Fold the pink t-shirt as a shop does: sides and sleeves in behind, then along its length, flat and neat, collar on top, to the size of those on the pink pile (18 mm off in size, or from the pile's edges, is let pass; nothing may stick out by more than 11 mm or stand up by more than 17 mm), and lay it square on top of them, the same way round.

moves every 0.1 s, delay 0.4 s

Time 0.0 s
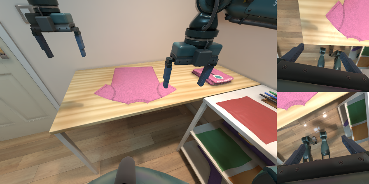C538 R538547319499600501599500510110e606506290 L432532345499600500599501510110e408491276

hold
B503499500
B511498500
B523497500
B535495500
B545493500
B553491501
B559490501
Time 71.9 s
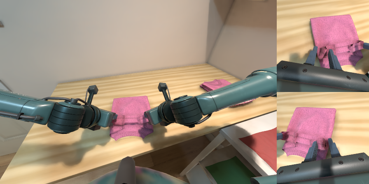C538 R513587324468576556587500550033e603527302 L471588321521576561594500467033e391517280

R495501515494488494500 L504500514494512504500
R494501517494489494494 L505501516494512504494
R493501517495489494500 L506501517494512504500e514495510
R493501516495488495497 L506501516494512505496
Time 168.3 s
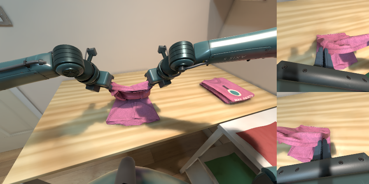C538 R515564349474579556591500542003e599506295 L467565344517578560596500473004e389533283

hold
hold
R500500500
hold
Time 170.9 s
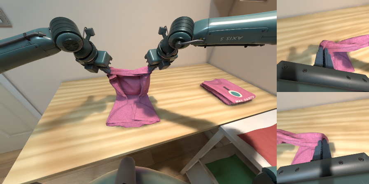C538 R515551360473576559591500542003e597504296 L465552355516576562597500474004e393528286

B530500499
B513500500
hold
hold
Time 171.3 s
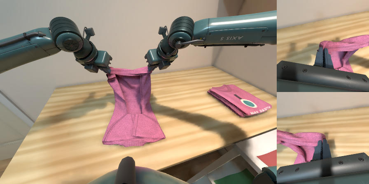C538 R515552360473576559591500542003e597504298 L465553355516577562597500474004e393528288

R500499500
hold
hold
hold
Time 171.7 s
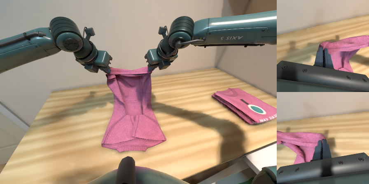C538 R515552360473576559591500542003e597504296 L465553355516577562597500474004e393528285

hold
hold
hold
hold
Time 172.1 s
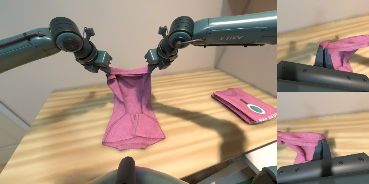C538 R515552361473576559591500542003e597504296 L465553355516577562597500474004e393528285

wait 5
R500502505 L500502504
R499504509 L499504510
R499507514 L499506514
R498508516 L498508516
R498510519 L498510519
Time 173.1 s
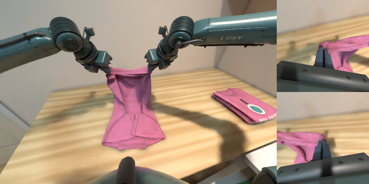C538 R515552360473576559591500542003e597504296 L465553355516577562597500474004e393528285

R498511521 L498511521
R499513521 L498512521
R499514520500499499500 L498513521
R498515520 L499514520
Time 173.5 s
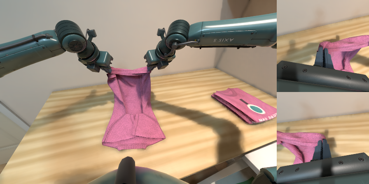C538 R514554366473576559591500542003e595506298 L465555361516577562597500474004e394530287

R498516519500500500500 L499516519
R499517518 L499518518
R499518518 L498518518
R499519517 L498519518501500499500e507505505
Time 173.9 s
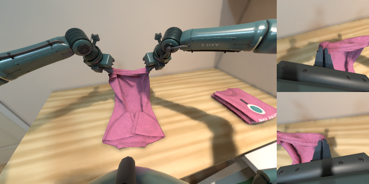C538 R514559375473577558591500542003e591510303 L464560370516577562597500474004e398533290

R499519516e490510508 L499519517e507506505
R499519516e489507508 L499519516
R499519515 L499519515
R499522514 L498522514
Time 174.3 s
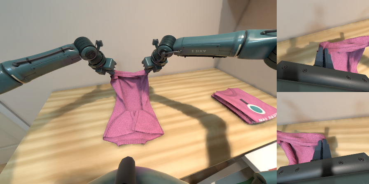C538 R513567383473577558591500542003e587515307 L463568378516577562597500474004e401537292

R499521514 L499521514
R498521513 L499521513
R499521513 L499521513
R499519511 L499519511
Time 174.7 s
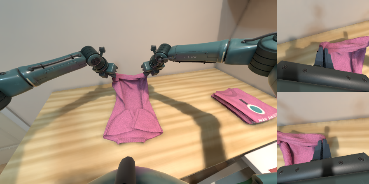C538 R512576390473577558591500542003e583519310 L463577385517577562597500474004e404540295

R500516509 L499517509
R499513507 L499513507
R499511505 L500511505
L500506503
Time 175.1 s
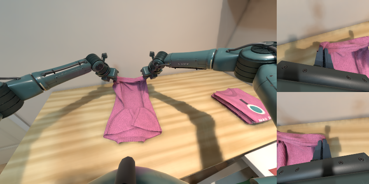C538 R512585396473577558591500542003e579526313 L462586391517576562596500474004e408545296

hold
R500500500
hold
hold
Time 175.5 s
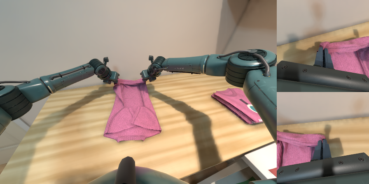C538 R511590399473577558591500542003e576530314 L462591394517577562596500474004e410548298

hold
hold
R500499499 L499499499
hold
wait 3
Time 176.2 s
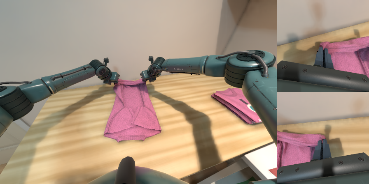C538 R511591399473577558591500542003e576530314 L462592394517576562596500474004e411549298

hold
R500500501500500500505 L500500500500500500504
R500500501500500500511 L500501501500500500510
R500500501
R502499500500499499508 L499499500500499500509
R506494499 L496493498
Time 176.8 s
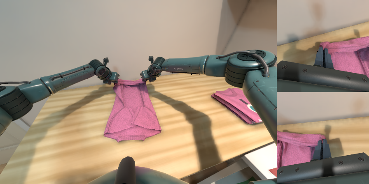C538 R511591399473577558591500542003e576530314 L462592394517576562596500474004e410549297

R509486497 L492486496500500501500
R510477492 L491477491499501501500
R509471486499499500500 L492470484499502500497e483484492
R507472477498497500500 L496472476498504500500
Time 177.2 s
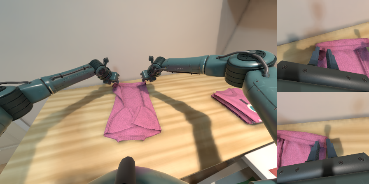C538 R512591399473577558590499543021e576530314 L461592394517576562597500475022e410549297

R504478468497496499492 L501478469497505501495
R502485462497495499500 L504484464497506501500
R502488459497495498491e513493493 L504488461497506501496e480491486
R501494459496494497500e516487487 L504494461496507502500e483492487
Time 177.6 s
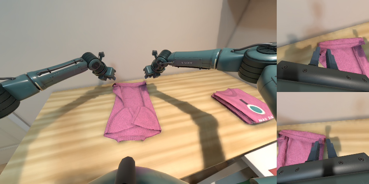C538 R516581395472577557590500544021e582525312 L458582389517577561596500473019e405544295

R500500461495493497500 L506499462494509503500e488494490
R497503461494493496500 L509503462493510504500
R493505460493493495497 L511505462493510504497
R491505460493493495500 L512505462493510504500
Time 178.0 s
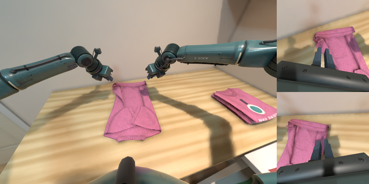C538 R517574381471580553587499549010e592519306 L459576375521579557594500466010e397540290

R490506460493493495495 L513506461493510504495
R489507460493493496500e497493499 L514508461493510504500
R489508460493493496500e495492500 L513508461493510504500
R490509461493493495500 L513509462493510504500
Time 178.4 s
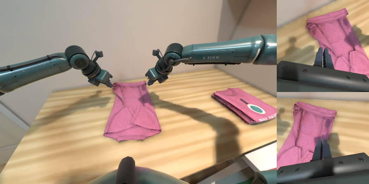C538 R515575361471586542581499559004e596515302 L463576357524586545587502451004e392538286

R492509462494493495500 L513509463493509504500
R493510462495493495500 L513511462494508505500e503498503
R494512461495493495500 L512513461495508505500e504496503
R494515462495494495500 L512515462495508505500e506499505
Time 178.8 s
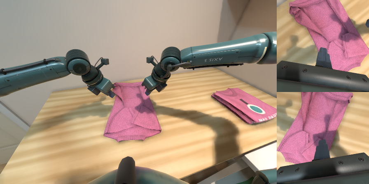C538 R511578344473591530574499567000e595512302 L469579340524591533579501439000e391538285

R494516464495494495500 L511516464494508505500
R495517469495494495500 L510517469495507505500
R496519474495494496500 L508519474495507504500
R497520481496495496500e487504508 L506519481496505503500
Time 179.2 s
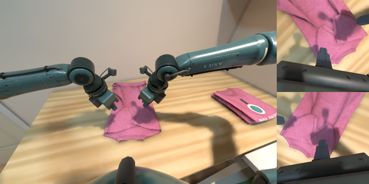C538 R508583327478595521566499575000e592511303 L475584324521595523571501430000e393536286

R498519486498497497500e488504507 L504519487498504503500
R499518490498498498500e491503505 L503518491498503502500
R499515493498498499500e493504504 L503515493498502501500
R499509497e496504503 L501509497
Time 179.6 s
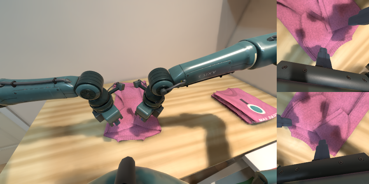C538 R506591315483598513560500580000e587512305 L479592311516598513563500422000e396538289

hold
hold
L500500500
hold
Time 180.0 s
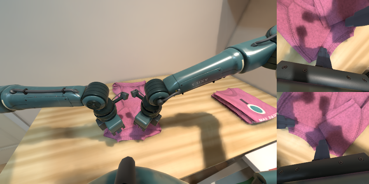C538 R506598311485598510557500582000e583513308 L480599308514598510560500420000e398542291

R500503500 L500503500
R501506500500500499500 L500506499
R501508499 L500508499
R500507499 L500507499
R500505500 L500504500
L500502500
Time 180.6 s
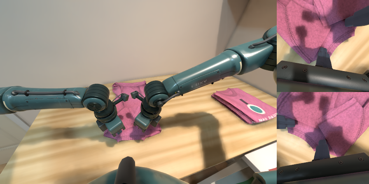C538 R506599311486598510557500582000e582514308 L480600308514598510560500420000e398543291

R500500500
hold
hold
hold
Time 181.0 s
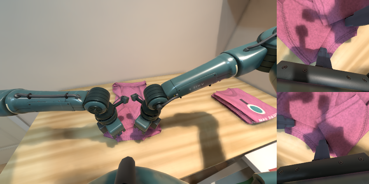C538 R506602311486599510557500582000e581516309 L480603307514598510560500420000e398544291

R500501500
R500502500 L500501500
R500503500 L500502500
L500503500
R500502500
R500502500 L500502500
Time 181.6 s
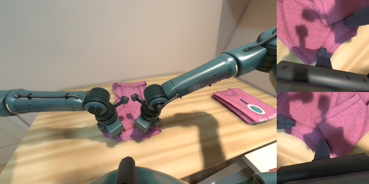C538 R506602311486599510557500582000e581516309 L480603307514598510560500420000e398544291

R500502500
hold
hold
R500501498 L500501498
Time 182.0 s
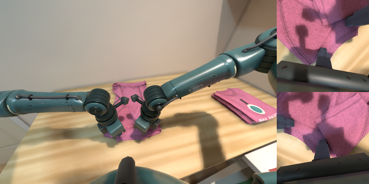C538 R506603311486599510557500582000e581516309 L480604307514598510560500420000e398545291

R501501495 L501501495
R501501490 L501502491500500501500
R502502487 L502502487
R502502485 L502501485
R503502483500500500500 L502502484
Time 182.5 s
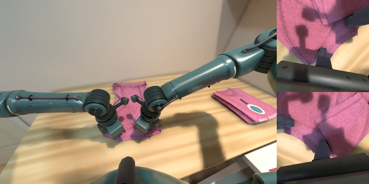C538 R506603310486599510557500582000e581516310 L480604307514598510560500420000e398545291

R503502483 L502502483
R503502483 L502502483
R502502483 L502502483
R502502482 L502502483
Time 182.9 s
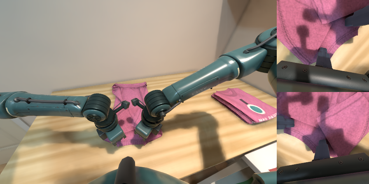C538 R507603305486599510557500582000e581516309 L481604302513599511560501420000e399545291

R503502482 L502502483
R503502483 L502502483
R503502483 L502502483
R503502484 L502502484
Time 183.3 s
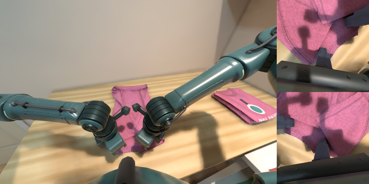C538 R508603298486598511557499582000e580516310 L482604295513598511560501420000e400546291

R502502486 L502502486
R502502488 L502502488
R501502491 L501502492
hold
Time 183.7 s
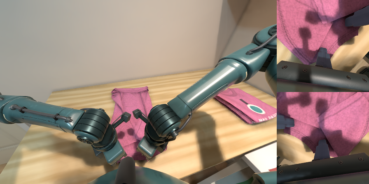C538 R509603291486598511557499582000e579515310 L483604288513598511560501420000e401547292

hold
L500502499
hold
hold
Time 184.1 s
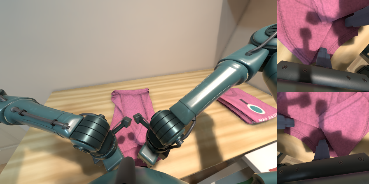C538 R509603288486598511557499582000e578516310 L484604284513598511560501420000e403547293

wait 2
R501494502499501501500 L499495502500501500500
R501487506 L498487505
R500482510 L498482510500500499500
R500480515501501501500 L498481515500499499500
R501481522502503502500 L497481522501496498500
R502483529503505503500 L496482529503494497500
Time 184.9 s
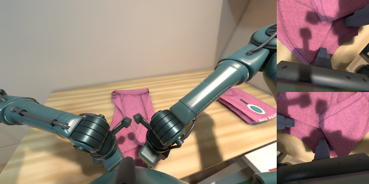C538 R510603287486598510558500582000e579515310 L484603284513598511560501420000e403547293

R501485535503505504500 L496485535504494496500
R501487538503505504500e517499491 L495487540504494496500
R502490541504505504500e513500493 L495490542503493496500
R501493542504505504500e511503496 L496492543504493496500
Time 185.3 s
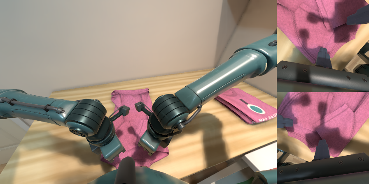C538 R510595294484598511559500580000e585511306 L482595291515598512562500421000e400542292

R501496541504506504500e508507499 L497496542505492496500
R501500540505507504500e505507500 L497500541505492496500
R501502540506508505500e502507501 L497502540506491496500
R501504541506509505500e500508503 L497504541506490496500
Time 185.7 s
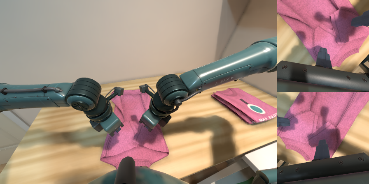C538 R510589310479596517565500576000e593511302 L480589307519596518569500428000e395540288

R501505541506509505500e499508504 L497506540506490496500
R500507541506509504500 L497507540506490495500
R499508540506508504500 L497507540507490495500
R499509538506508505500 L497508540507490496500e506507504
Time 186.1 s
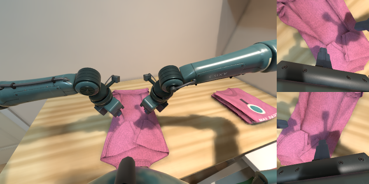C538 R511588327475593526573500569000e595514302 L479589324522594528577501436000e395542288

R499510536505507504500 L498510537505492497500e507505505
R498511533504506503500 L498512535504494498500
R498513528504504502500 L498514531504495498500
R499512524503503501500 L498514526503496499500
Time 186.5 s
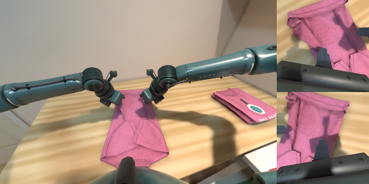C538 R510591345473589537581500559000e594518305 L477591342523589539586500449000e396545289

R499511519502503501500 L498513520502497499500
R498509514502503501500 L499510516502498499500
R499505507 L499506508
L500502502
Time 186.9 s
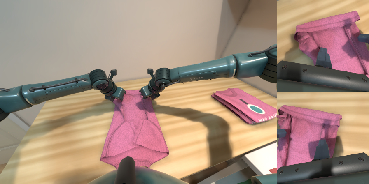C538 R510596359473585545586501551000e590523308 L476597357522585547591500458000e400548291

L500500500
hold
R500500501 L500500501
R500500503 L500500503
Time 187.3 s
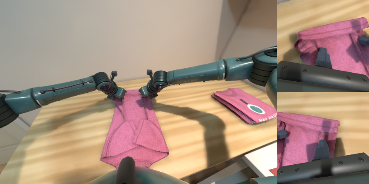C538 R509599366473584548588501548000e587526310 L475601364521584550592500460000e403551293

R500500505 L499500505
R499501508 L499500508
R499501511 L498500511
R499501513 L497501513500499500500
R499501514500499499500 L497501514
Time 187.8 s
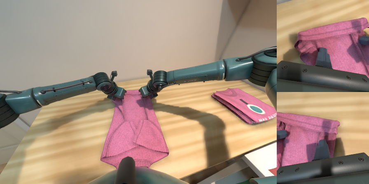C538 R509599366473584548588501548000e587526310 L475601364521584550592500460000e403551293

R499501515 L498500514
R499500515501500500500 L497499515501500499500
R499500515 L497500515502499499500e505499503
R499500515501501501500 L497500515e505497503
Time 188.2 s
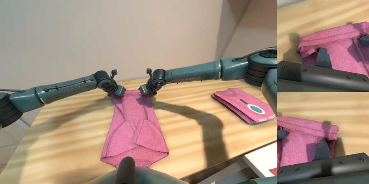C538 R509600371473584548588501548000e585527311 L474601369521584550592500461000e405552294

R499500515 L497500515
R499500515 L496500515501500500500
R499499516501500500500 L496500515
R499499516502501501500 L497500515501499499500
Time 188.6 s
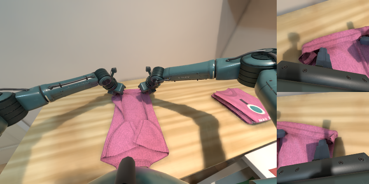C538 R508600377473584548587500548000e582529312 L473601375521583551592500461000e407552295

R499500515 L498500515
R499501515 L498500514502499500500
R499500515501500500500 L498500515502499500500
R499499515502501500500 L498500515
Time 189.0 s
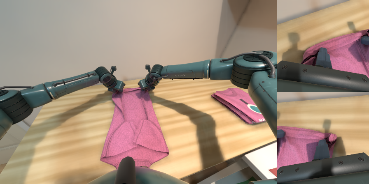C538 R508600383473583549588500548000e579531313 L472601381521583552592500462000e410551297

R499500516502501501500 L499500515501499499500
R498500515 L499499514502499499500
R499500513501501501500 L499500513
R499500511 L499500512
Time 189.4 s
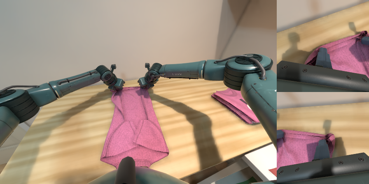C538 R507600390473582550588500547000e576533315 L470601388521582554593500463000e414552298

R499500510501500500500 L500500509501499500500
R500499508501500500500 L499499507
L499500504
R500500501
